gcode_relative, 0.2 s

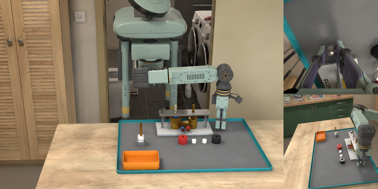R 622 303 32, 0 0 -100, 96 -27 0, 22. Base. Camera 2307 -104 879, -92 2 -38, 3 100 0

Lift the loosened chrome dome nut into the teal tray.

G91 G1 X0.2 Y0.2 Z-7.2 A-0.1 B0.0 C-0.2 S40.4
